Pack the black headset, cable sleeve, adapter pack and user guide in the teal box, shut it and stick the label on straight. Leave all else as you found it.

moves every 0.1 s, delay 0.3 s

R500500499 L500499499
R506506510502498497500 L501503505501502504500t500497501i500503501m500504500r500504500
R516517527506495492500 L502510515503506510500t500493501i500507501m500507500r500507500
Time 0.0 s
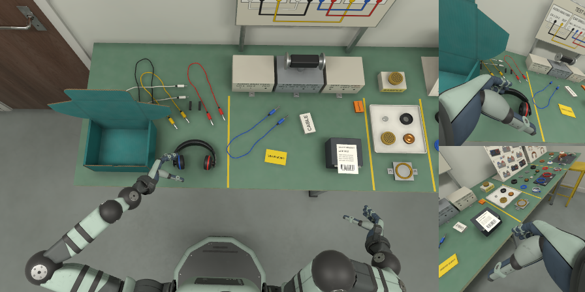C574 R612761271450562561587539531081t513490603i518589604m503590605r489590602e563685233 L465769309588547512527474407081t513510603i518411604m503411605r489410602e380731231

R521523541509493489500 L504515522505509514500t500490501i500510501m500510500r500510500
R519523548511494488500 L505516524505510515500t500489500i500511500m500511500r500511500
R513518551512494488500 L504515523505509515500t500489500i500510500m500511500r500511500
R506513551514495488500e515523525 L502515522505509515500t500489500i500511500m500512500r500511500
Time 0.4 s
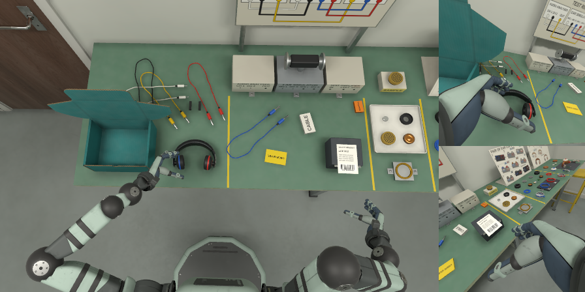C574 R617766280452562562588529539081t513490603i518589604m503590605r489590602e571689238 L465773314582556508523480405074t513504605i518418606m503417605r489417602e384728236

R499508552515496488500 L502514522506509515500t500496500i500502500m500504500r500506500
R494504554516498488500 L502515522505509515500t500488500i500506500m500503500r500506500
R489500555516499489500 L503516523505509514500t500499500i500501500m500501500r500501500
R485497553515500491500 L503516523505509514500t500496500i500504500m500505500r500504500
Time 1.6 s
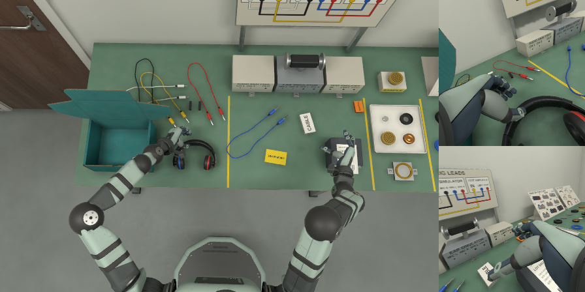C574 R600773336457546577582485555081t513490603i518589604m503590605r489590602e565705259 L471798343550587498498499400038t513485605i518435605m503435605r490434602e410726265

R502504451492483501500e536495481 L500499498
R507503446492484499500e544490468
R506501458495488499500e535490469
R502500478
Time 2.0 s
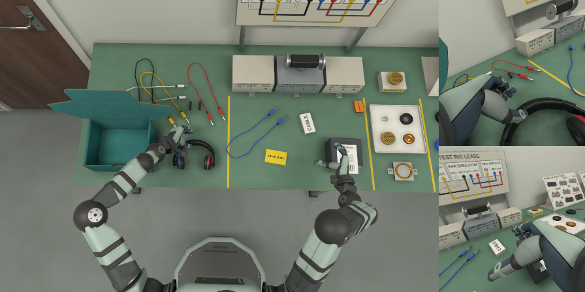C574 R597776320440554559568497573081t513490603i518589604m503590605r489590602e576704254 L471798344550587499498500400040t513487605i518435605m503435605r490434602e410726265

hold
hold
hold
hold
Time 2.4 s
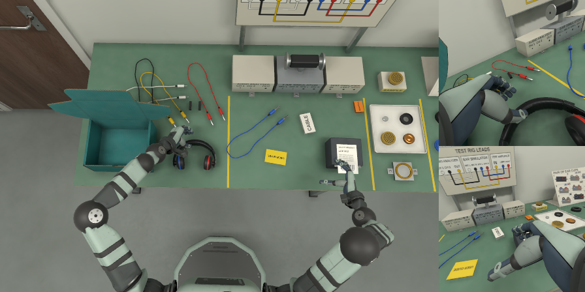C574 R599777309435557550560500580081t513490603i518589604m503590605r489590602e585701246 L471798343550587499498500400040t513487605i518435605m503435605r490434602e410726265

hold
R501498497 L500497497
R500498497
hold
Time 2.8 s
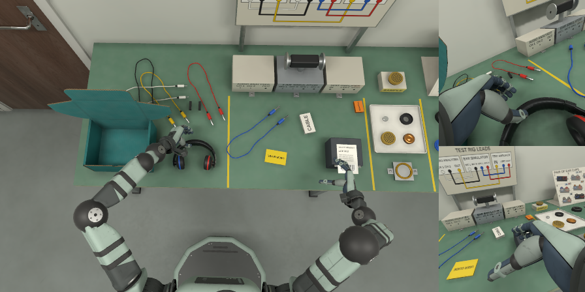C574 R599777309435557549560500580081t513490603i518589604m503590605r489590602e585701246 L471798344550587499498500400040t513487605i518435605m503435605r490434602e410726265

hold
hold
L506507499
L512514500500499500500
R500499499 L512519500
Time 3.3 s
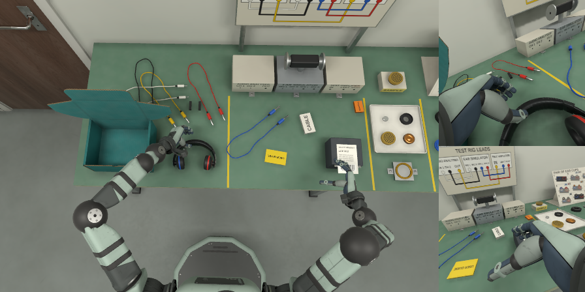C574 R599777308435557549560500580081t513490603i518589604m503590605r489590602e585701246 L471797343550587499498500400040t513487605i518435605m503435605r490434602e410726265

L507520500
L502521500
L499520499
L499513499
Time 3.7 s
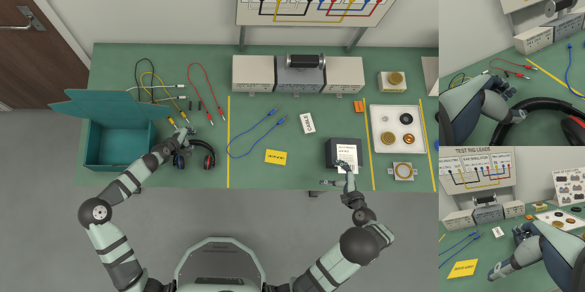C574 R599777308435557549560500580081t513490603i518589604m503590605r489590602e585701246 L475804344550587499499500400040t513487605i518435605m503435605r490434602e413730268

L499504499
hold
hold
hold
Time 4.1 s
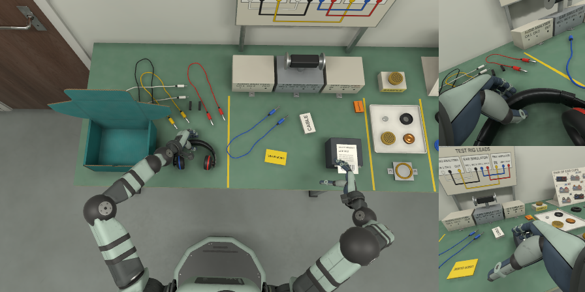C574 R599777308435557549560500580081t513490603i518589604m503590605r489590602e585701246 L476810344550587499499500400040t513487605i518435605m503435605r490434602e414733270

hold
L499500500
hold
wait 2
Rm500499500
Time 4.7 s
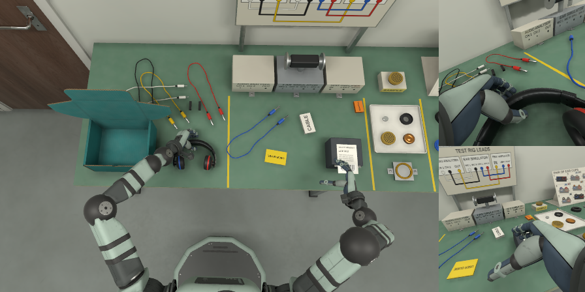C574 R599777308435557549560500580081t513490603i518589604m503590605r489590602e585701246 L476811344550587499499500400040t513487605i518435605m503435605r490434602e414733270

Ri498500500m500487500r500493501
Ri497500500m500460488r500468497
Ri496500500m501453471r501447476
Ri497500500m502462460r502453458
Ri498500500m502483468r502474460
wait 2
